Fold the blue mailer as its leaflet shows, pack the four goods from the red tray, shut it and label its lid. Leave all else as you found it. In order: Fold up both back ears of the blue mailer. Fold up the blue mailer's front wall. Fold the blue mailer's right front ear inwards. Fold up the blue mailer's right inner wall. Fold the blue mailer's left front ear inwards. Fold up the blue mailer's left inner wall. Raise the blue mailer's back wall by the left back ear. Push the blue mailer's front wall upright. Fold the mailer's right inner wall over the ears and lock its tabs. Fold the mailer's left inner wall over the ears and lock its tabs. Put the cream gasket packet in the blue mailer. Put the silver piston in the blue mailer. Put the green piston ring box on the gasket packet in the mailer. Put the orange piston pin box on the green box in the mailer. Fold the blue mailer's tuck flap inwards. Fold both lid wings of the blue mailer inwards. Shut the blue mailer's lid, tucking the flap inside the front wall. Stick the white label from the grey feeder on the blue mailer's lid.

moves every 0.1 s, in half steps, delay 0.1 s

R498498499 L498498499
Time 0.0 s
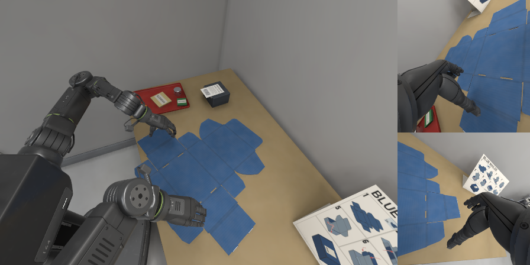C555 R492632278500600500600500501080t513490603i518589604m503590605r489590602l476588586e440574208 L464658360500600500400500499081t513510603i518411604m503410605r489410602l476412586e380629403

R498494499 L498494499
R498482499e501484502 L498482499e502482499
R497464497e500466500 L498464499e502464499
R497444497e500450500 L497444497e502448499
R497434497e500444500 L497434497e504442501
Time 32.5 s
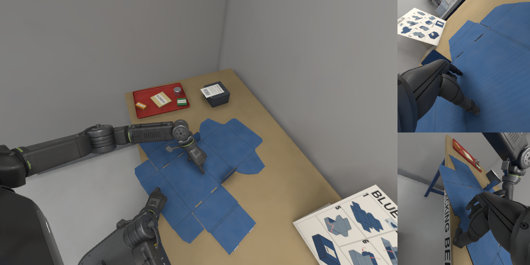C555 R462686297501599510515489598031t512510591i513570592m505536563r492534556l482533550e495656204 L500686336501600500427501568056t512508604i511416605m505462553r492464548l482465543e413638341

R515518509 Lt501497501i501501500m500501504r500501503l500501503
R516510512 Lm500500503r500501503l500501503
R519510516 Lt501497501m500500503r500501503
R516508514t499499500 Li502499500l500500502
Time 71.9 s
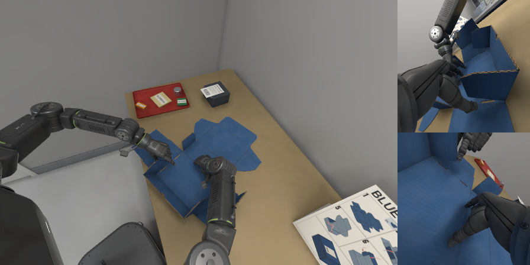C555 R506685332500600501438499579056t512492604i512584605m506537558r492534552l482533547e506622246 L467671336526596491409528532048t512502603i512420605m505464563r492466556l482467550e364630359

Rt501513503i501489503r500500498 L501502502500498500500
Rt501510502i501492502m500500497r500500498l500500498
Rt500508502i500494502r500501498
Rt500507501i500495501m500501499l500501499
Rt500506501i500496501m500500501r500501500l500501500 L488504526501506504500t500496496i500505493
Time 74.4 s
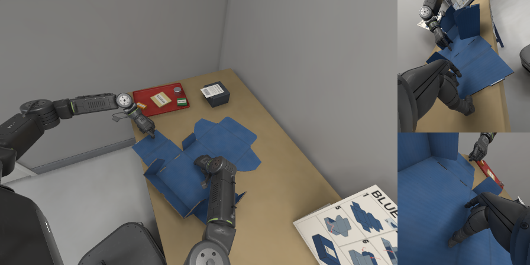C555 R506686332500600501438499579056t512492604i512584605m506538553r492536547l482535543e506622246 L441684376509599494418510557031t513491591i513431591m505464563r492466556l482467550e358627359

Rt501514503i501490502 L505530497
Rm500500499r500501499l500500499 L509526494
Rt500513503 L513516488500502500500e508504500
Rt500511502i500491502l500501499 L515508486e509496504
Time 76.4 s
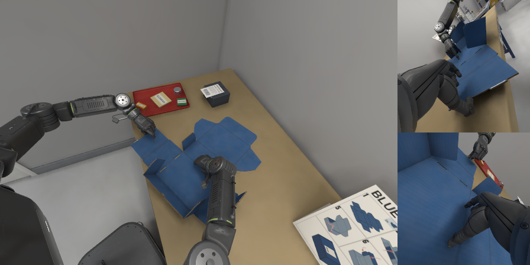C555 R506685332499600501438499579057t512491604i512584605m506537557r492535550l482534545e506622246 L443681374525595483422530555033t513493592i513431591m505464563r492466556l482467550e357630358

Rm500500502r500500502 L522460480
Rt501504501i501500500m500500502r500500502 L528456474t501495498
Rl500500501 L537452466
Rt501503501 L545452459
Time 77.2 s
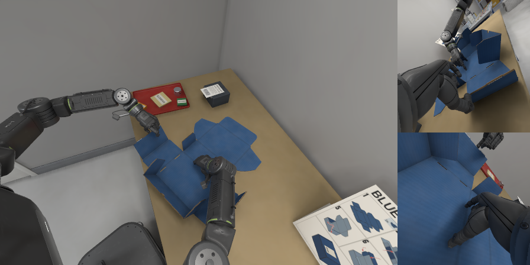C555 R506685332500600501438499579057t512491604i512585605m506537561r492534554l482533549e506622246 L453666365525595483422530555027t513486590i513431591m505464563r492466556l482467550e358625360

L565502442t501503500
L564512442t501504501
L562522445t500505501
L553528451t500505501
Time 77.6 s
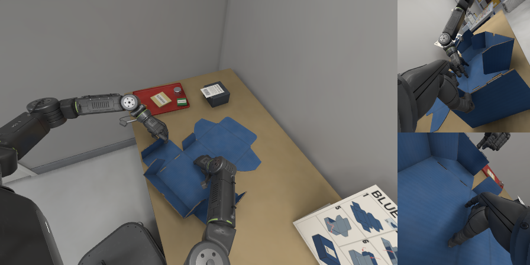C555 R506685332500600501438499579057t512492604i512585605m506537561r492534554l482533549e506622246 L463665355525595483422530555027t513487590i513431591m505464563r492466556l482467550e364626361

L524514479t500505500
L492496508t500505500
L480490520t500505500
L485492514
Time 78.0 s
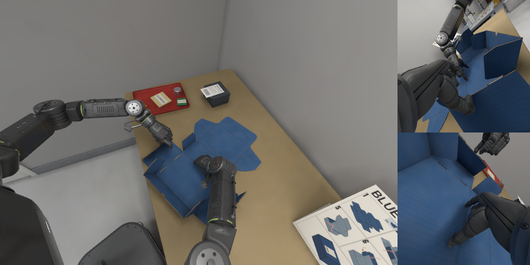C555 R506685332500600501438499579057t512492604i513585605m506537561r492534554l482533549e506622246 L466667352525595483422530555031t513491591i513431591m505464563r492466556l482467550e368628360

hold
hold
hold
L485508514509506512500t500499500i500503501
L468516529518514522500t500498500i500505501
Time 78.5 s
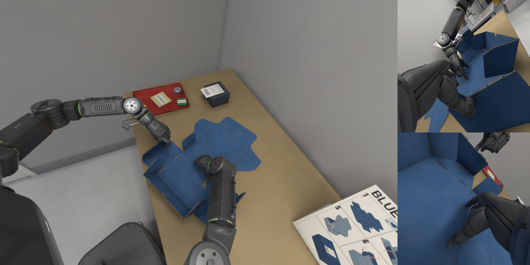C555 R506685332500600501438499579057t512491604i512585605m506537561r492534554l482533549e506622246 L465666353525595482422531555033t513493591i513431591m505464563r492466556l482467550e366628360

L453522541527518532500i500505500
L451524542527520534500i501505500
L458524536522516527500i501505500
L468526529513512517500i501505500e501486504
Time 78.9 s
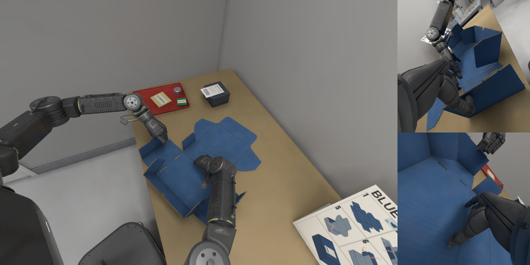C555 R506685332500600501438499579057t512491604i512585605m506537561r492534554l482533549e506622246 L458669359510599492424513564029t513492591i513436591m505464563r492466556l482467550e367624361

L478528520503506505500i500505500
L487528514495504495500i500505500
L492524508492502492500i501505500
L497518505i501505500
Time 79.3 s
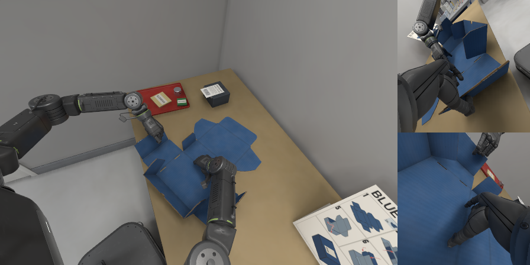C555 R506685332500600501438499579057t512491604i512585605m506537561r492534554l482533549e506622246 L453673363504600496427506568026t513491591i514442592m505464563r492466556l482467550e367624362

L499510502497500497500i501505500
Li500505500
L502502499i500505500
Li500505500
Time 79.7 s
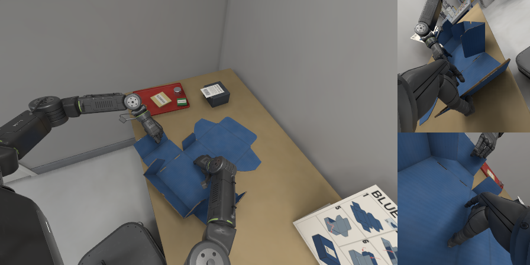C555 R506685332500600501438499579057t512491604i512585605m506537561r492534554l482533549e506622246 L452675363507600493428510568023t513491591i515448592m505464563r492466556l482467550e366625361

Li501505500
Li501505500
Li501505500
L502500499t500497500i500502499
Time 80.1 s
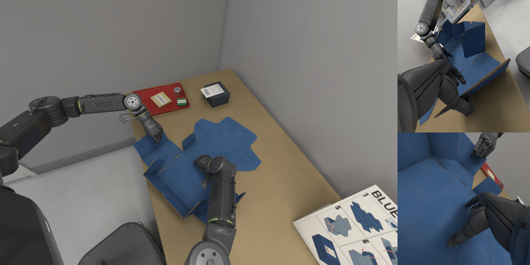C555 R506685332500600501438499579057t512491604i512585605m506537561r492534554l482533549e506622246 L453675363508599493428510568020t513491591i516454592m506464563r492466556l482467550e366625361

L502494499t500491499i501505496m500500498r500500498l500500498
L504486499501500502500t501485498i502509492m500500497l501500498
L505476497503500503500t502482496i503512490r500500497
L509466494503500505500i502508494m500500497l501500498
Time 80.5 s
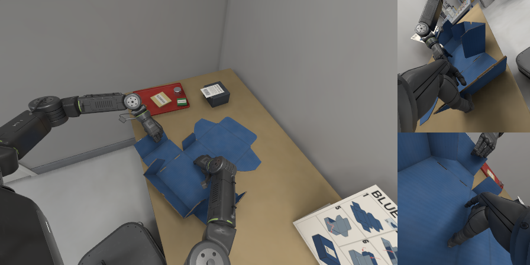C555 R506685332500600501438499579057t512491604i512585605m506537561r492534554l482533549e506622246 L453675363507600493428510568010t513484591i517460588m506464561r492466554l482467549e366625361

L512458489506500507500t502484493i502510495m500500497r500500498
L517450485508500508500t502485493r500500498l500500498
L525442477511500510500t502485492i502512493m500500497r500500498l500500498
L534438471512500513500i503513491r500500498
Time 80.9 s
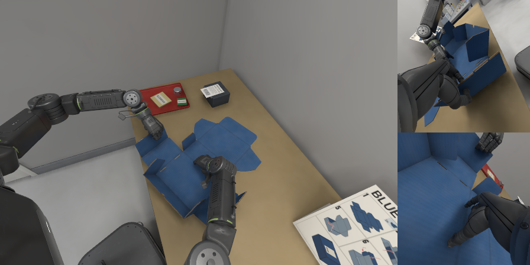C555 R506685332500600501438499579057t512491604i513585605m506537561r492534554l482533549e506622246 L454668362504600496427505568000t514475591i517463587m506463557r492466552l483467547e367622362

L542438462515500517500i503513490m500500497r500500498l500500498
L549444456517500518500t502485490i503512489e564454508
L555452451520500520500e572442506
L559460448520500520500m500499498r500500498l500499499e577430503
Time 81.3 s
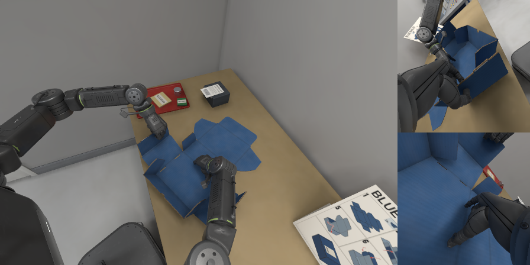C555 R506685332500600501438499579057t512491604i512585605m506537561r492534554l482533549e506622246 L459658357495600504428494569000t514475592i517464588m506463554r492466551l482467545e374617363

L562468445520498522500e590426495
L560476445520498522500e590426489
L545486459i503512489r500500498l500499499e567444489
L522496482e531468494
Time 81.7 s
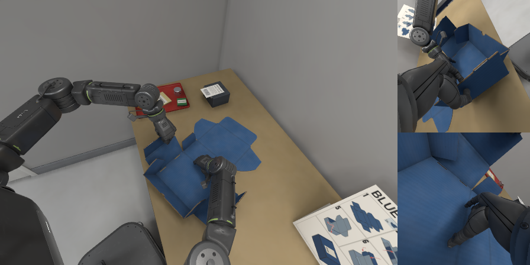C555 R506685332500600501438499579057t512491604i512585605m506537561r492534554l482533549e506622246 L468652348483597516429477567000t514476592i517464588m506462553r492465551l482466544e388605363

L490508511495500495500e479494506
L464518536486500485500e439512514
L447526551480500480500e415530516
L444528554480500478500r500500498e410534513
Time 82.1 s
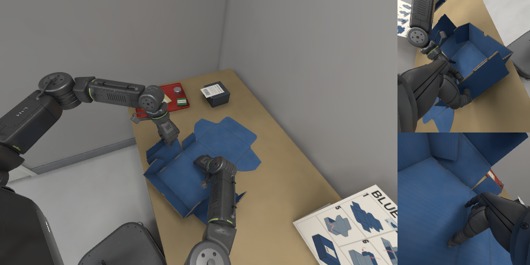C555 R506685332500600501438499579057t512491604i512585605m506537561r492534554l482533549e506622246 L469652348482597517430476567000t514476592i517464588m506462553r492465550l482465543e389602363

L459522540485498483500
hold
Lr500499498
L501502502
